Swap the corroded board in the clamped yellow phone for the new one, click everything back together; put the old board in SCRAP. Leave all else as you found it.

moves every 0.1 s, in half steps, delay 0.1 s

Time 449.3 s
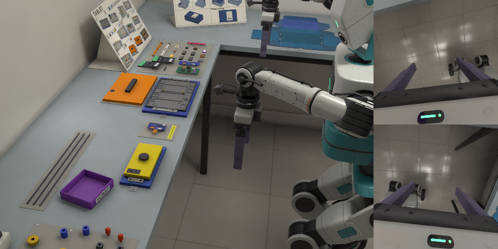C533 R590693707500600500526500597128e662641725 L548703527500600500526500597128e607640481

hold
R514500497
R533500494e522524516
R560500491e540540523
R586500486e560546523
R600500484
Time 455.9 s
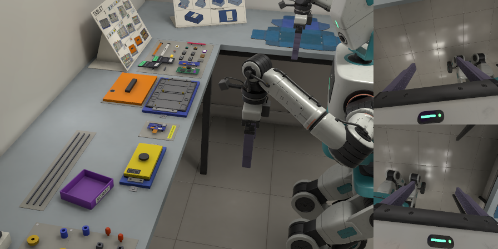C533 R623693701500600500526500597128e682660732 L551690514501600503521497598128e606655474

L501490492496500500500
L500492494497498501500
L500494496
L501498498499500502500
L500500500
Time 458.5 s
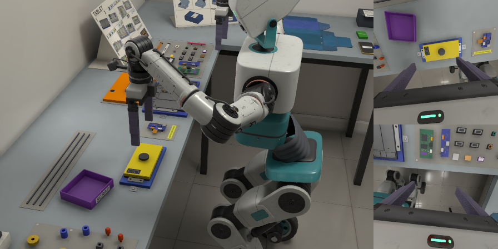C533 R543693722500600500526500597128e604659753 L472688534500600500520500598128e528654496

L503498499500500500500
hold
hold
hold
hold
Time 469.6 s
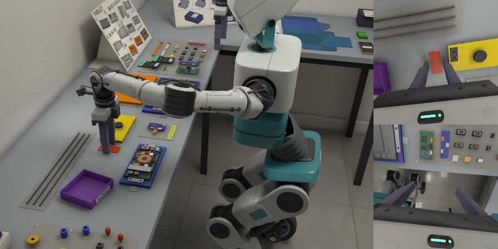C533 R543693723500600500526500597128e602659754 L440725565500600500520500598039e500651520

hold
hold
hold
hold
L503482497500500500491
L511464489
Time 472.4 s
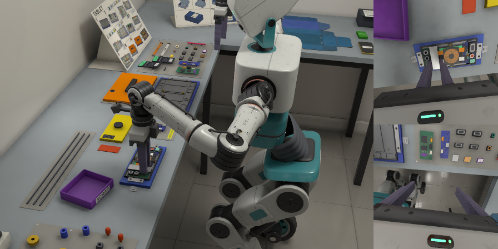C533 R543693723500600500526500597128e602659754 L474720530501600500520500598022e534672489

L500494500
L500484500
L499472493
L495472481
L491478459
L487484434
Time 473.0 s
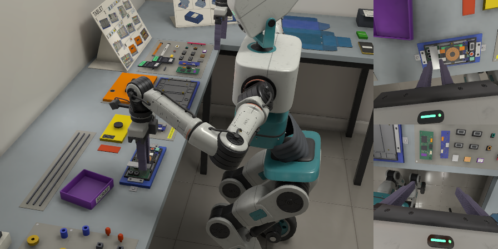C533 R543693723500600500526500597128e602659754 L473714525501600500520499598022e534672489

L484492415
L482500408
L484512411
L484530419
L489544439
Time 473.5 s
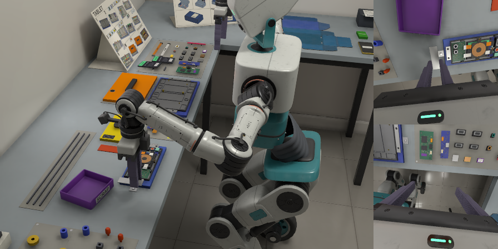C533 R543693723500600500526500597128e602659754 L469716502501600501520499598022e537675488

L493550465
L497544486
L500532496
L500518500
hold
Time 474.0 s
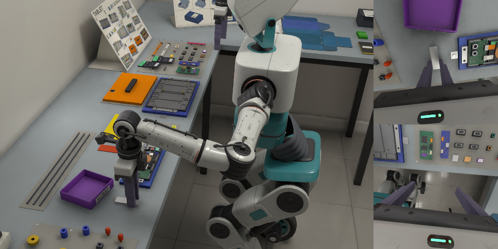C533 R543693723500600500526500597128e602659754 L468726497501600500520500598022e539678488

hold
L500502500
hold
L500502500500500500528
hold
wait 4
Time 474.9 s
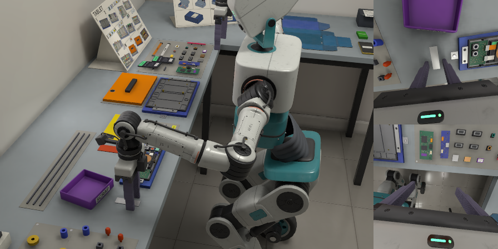C533 R543693723500600500526500597128e602659754 L468726497500600500520500598050e539678488

L500496500
L500488500
L498484499
L500490500
hold
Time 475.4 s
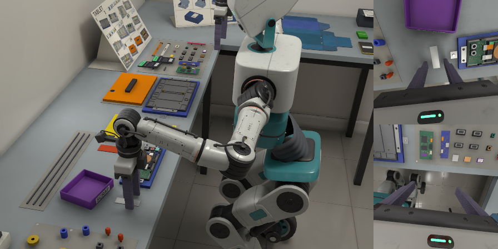C533 R543693723500600500526500597128e602659754 L468724497501600500520500598050e539678488

L500500500
hold
L499492502500500500503
L501474507
L502462525
L504458552
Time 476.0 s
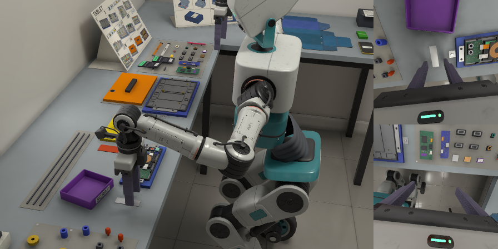C533 R543693723500600500526500597128e602659754 L468719500500600500520500598053e538676488

L507466575
L510480589
L510494595
L508500599
L509502597e475470513
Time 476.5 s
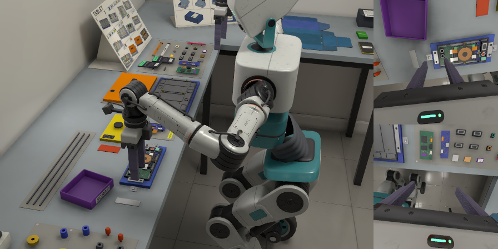C533 R543693723500600500526500597128e602659754 L470714521500600499520501598053e534673489

L510504595e474462515
L508510584e474470515
L507520561
L504524536
L500522515
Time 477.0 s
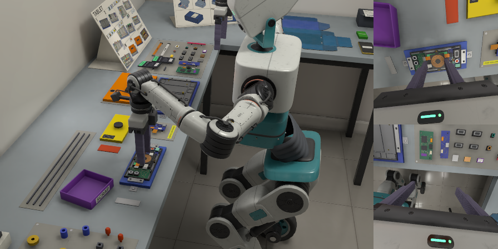C533 R543693723500600500526500597128e602659754 L473718542501600499520500598053e527665493

L498516504
L500508500
L501502498500500500500
hold
hold
L500500500500500500487
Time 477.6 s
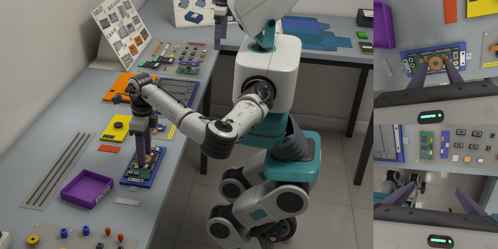C533 R543693723500600500526500597128e602659754 L473720543501600500520500598053e527666493

hold
hold
hold
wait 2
L500494500
L500484500
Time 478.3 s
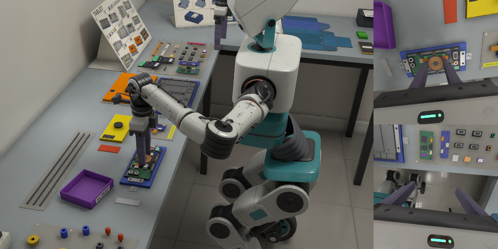C533 R543693723500600500526500597128e602659754 L473720543501600500520500598045e527666493

L498474490
L494470474
L490476448
L485486422
L481494405
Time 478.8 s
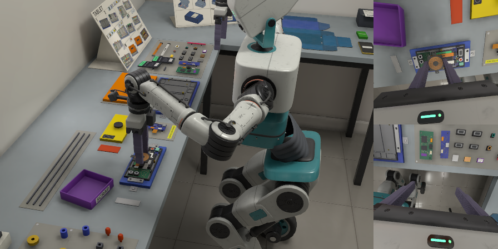C533 R543693723500600500526500597128e602659754 L470713532501600500520499598045e529668492

L482498399
L482500399
L482502399
L480502398
L480502398
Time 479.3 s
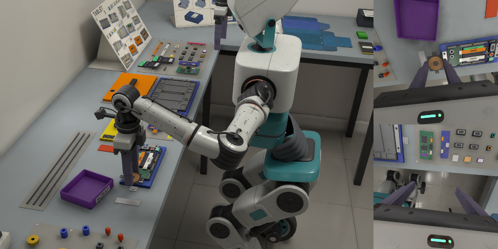C533 R543693723500600500526500597128e602659754 L465713505501600501520499598045e533672490

L480512403
L482528410
L486542431
L491550459
L494546482
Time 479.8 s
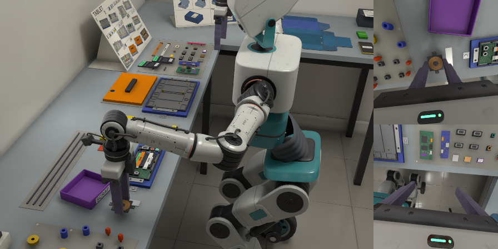C533 R543693723500600500526500597128e602659754 L461721485501600500520500598045e533673490

L498534495
L498520499
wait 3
L500502500500500500510
L500502500500500500504
L500496500
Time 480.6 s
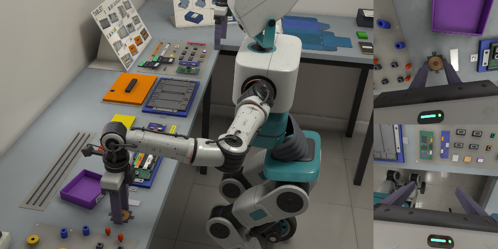C533 R543693723500600500526500597128e602659754 L461726484501600500520500598045e534674489

L500486500
L499484502
L499490502
hold
hold
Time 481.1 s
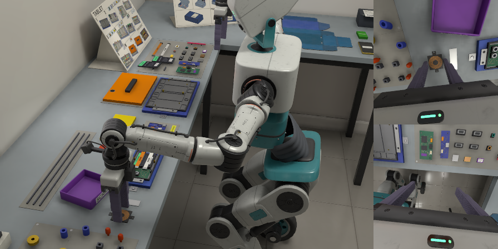C533 R543693723500600500526500597128e602659754 L461724484501600500520500598049e533673489

hold
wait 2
L502482505500500500468
L503462512
L505458528500508500500
L510468539500516500500
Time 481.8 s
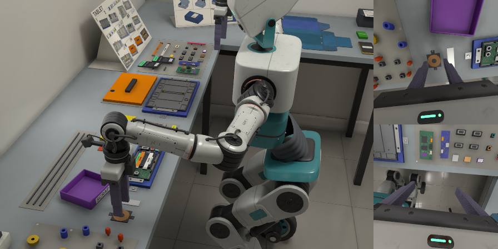C533 R543693723500600500526500597128e602659754 L461718486500600500520500598048e533673490

L509480534500524500500
L508490523501532498500
L505496519501536498500
L506498522500536500500
L507498525500536500500
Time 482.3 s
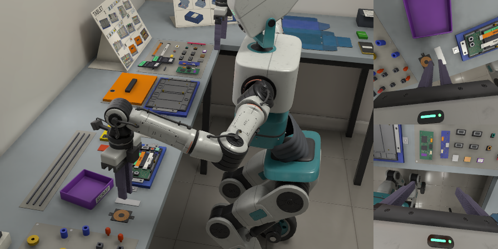C533 R543693723500600500526500597128e602659754 L464714494500600499549501587017e534673489

L508500527502536501500
L508500532502536501500
L510500537500536500500
L510500537501536498500
L510500537501536498500
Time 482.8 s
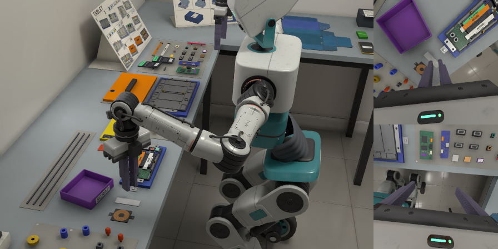C533 R543693723500600500526500597128e602659754 L466714503500600499576500565017e535674489

L509500536500536500500
L509500536500536500500
L510500537500536500500
L510500537500536500500
L509500536503536499500
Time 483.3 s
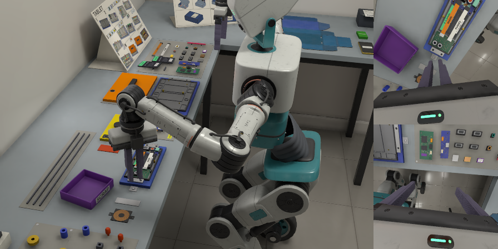C533 R543693723500600500526500597128e602659754 L469714513500600499593501536017e535673489

L508500534503536499500
L509500530500536500500
L507500525500536500500
L506502522500536500500
L504502521500536500500
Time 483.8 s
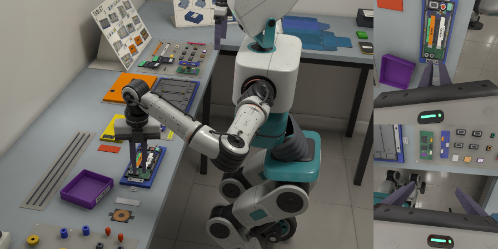C533 R543693723500600500526500597128e602659754 L471714520500600499600500506017e534673489

L504502521500534500500
L506504522501530498500
L508514532501520498500
L510522539
L509528525
